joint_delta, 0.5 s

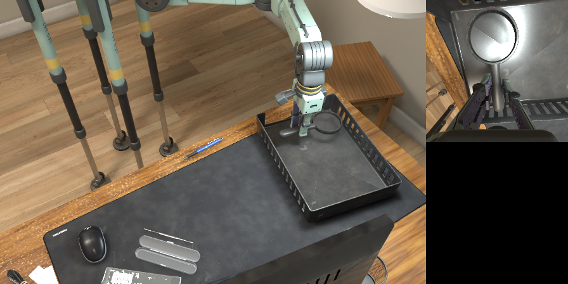R joints -8 93 85 78 -92 -96 -98, 742 -307 74, 0 0 -100, 47 -88 0, 21. Torso joints 591. Camera 736 -1153 972, -19 62 -76, 97 25 -3

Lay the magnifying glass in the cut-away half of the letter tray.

R497464529510533536492479 T504
